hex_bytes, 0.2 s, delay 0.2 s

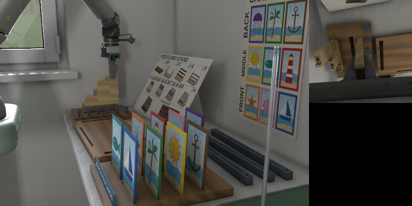R -178 161 1255, 0 100 0, 35 0 -94, 14. Base. Camera 348, 0 22 98, 100 0 0

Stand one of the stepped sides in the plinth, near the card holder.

7FEA497977F08047E3FFB800800800
